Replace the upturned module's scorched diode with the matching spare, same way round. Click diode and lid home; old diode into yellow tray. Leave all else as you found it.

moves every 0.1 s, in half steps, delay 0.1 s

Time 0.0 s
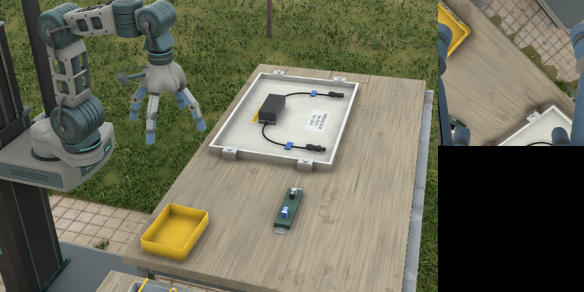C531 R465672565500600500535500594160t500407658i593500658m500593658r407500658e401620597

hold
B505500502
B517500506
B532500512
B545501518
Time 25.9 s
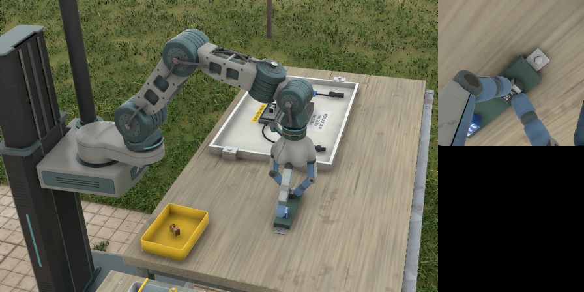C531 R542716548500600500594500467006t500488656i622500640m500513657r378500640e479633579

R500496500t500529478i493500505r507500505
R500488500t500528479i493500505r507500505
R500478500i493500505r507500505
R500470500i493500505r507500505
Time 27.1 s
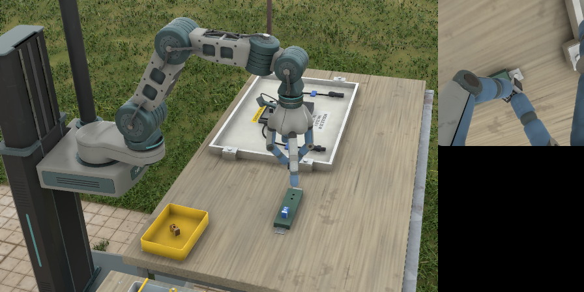C531 R541701565500600500599500512005t500489656i602500654m500513657r397500653e473627589

R494500582500434500500i497500501r504500502
R495500584500430500500
R496500582501428502500i497500501
R496500580501428502500r502500501
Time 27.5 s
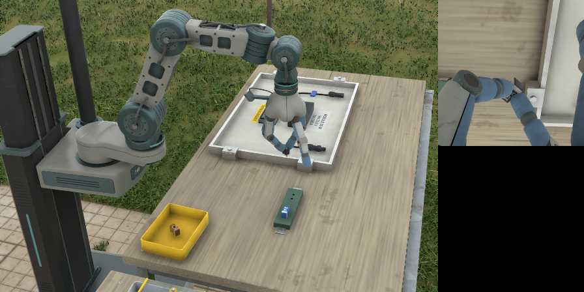C531 R540701582500600499582500558005t500489656i599500655m500513657r400500655e469625595

R494500582500426500500
R494500582502424499500
R494498582502424501500
R494500582501422502500
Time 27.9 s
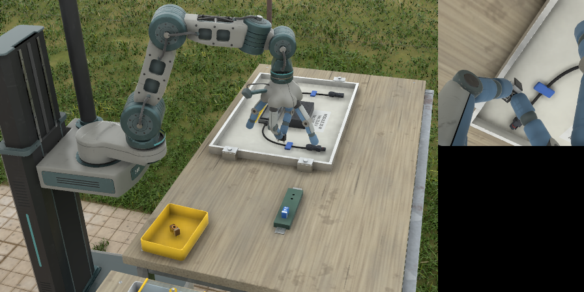C531 R539701599500600500539500592005t500489656i598500655m500513657r401500655e468624600

R494500582500422500500
R494500582500424500500
R494500582502426499500
R494500582502428499500
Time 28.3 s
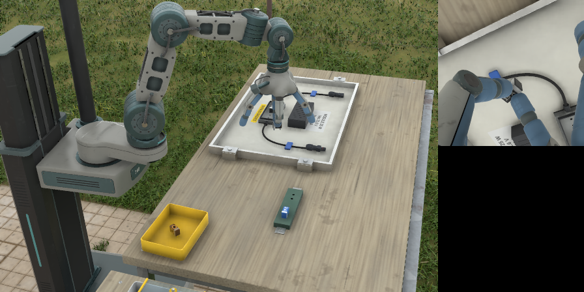C531 R538701616500600500484500599005t500489656i598500655m500513657r401500655e468624606

R494498580500432500500
R494498582500434500500
R495500584500436500500t500527480m500455458r501500500
R496500582502440499500
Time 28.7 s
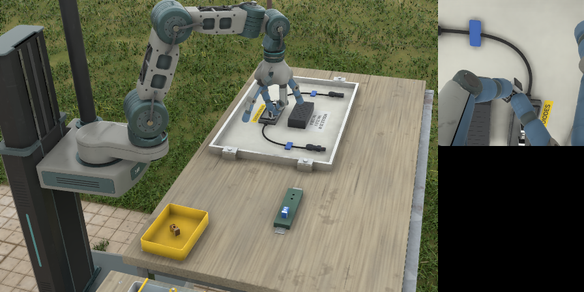C531 R536701634500600500438500579005t500489656i598500655m500513657r401500655e469624612

R496504580502444499500
R495508576500448500500
R496520563500456500500
R497532544500462500500
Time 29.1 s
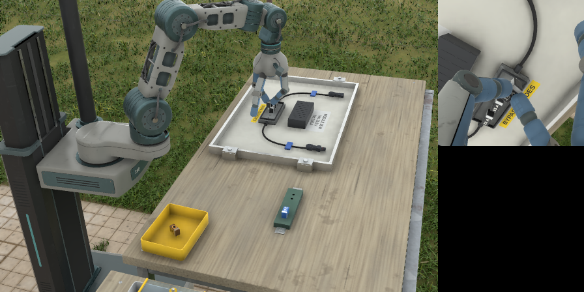C531 R535702650500600500412500548005t500489656i598500655m500513657r402500656e472626619

R497538521502474499500
R500532508502488499500
R500522500
hold
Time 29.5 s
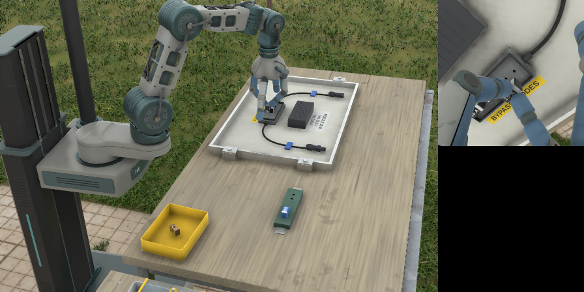C531 R535709655500600500406500533005t500489656i598500656m500513657r402500656e474627621

hold
hold
R502502499
R503506497499500502500
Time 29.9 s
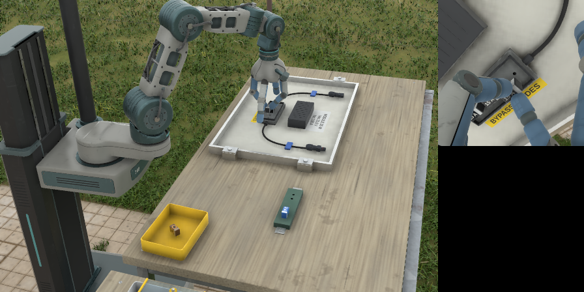C531 R535710655500600500406500534005t500489656i598500656m500513657r402500656e474627621

R503508497
R503508497501500502500
R501508498
R501510498
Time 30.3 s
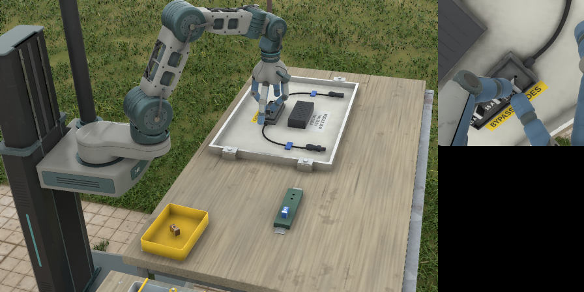C531 R536712654498600500406498533005t500489656i598500656m500513657r402500656e475628621

R500510500
R500510500
hold
hold
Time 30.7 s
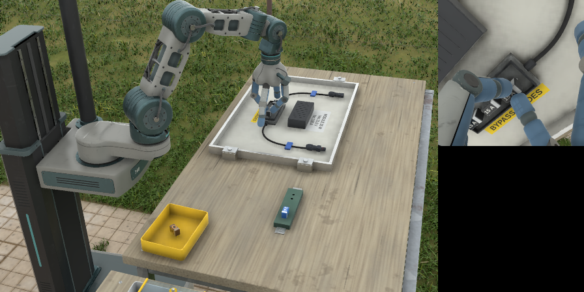C531 R536713654498600500406498533005t500489656i598500656m500513656r402500656e476628621

hold
R500510500
R500516500
R500520500
R500524500
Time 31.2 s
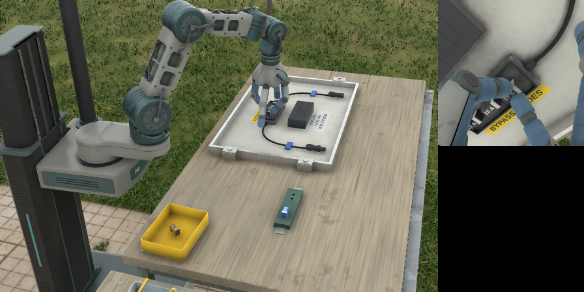C531 R536714654499600501406499533005t500488655i598500656m500513656r402500656e476628621

R500528500
R499530498t500529478m500457461r501500500
R501530498
R501532498
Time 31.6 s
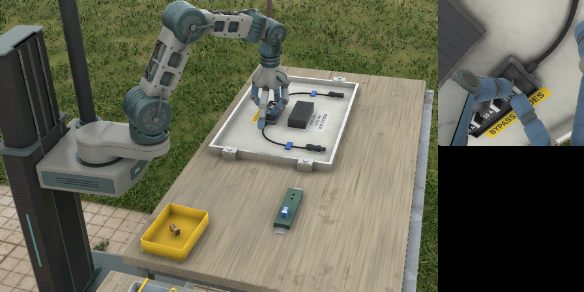C531 R536715654499600501406499533005t500489655i598500656m500513656r403500656e476629621

hold
hold
R500522500
R500512500
R500504500
